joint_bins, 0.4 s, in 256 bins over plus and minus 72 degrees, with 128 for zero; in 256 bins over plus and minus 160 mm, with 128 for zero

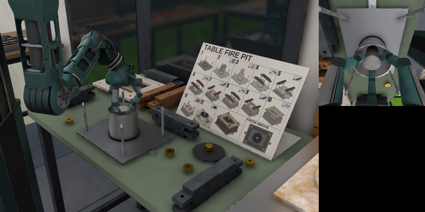R joints -71 -12 123 -33 -89 -127, 222 225 110, 0 1 -100, -98 -20 0, 39, tips 0 -28 152, 24 14 152, -24 14 152. Torso joints 833. Base. Camera 332 -779 603, 1 90 -44, 100 -2 -2

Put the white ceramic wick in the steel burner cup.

128 128 128 128 127 128 69 128 119 131 140 134 133 117 134 133 128 128 128 128
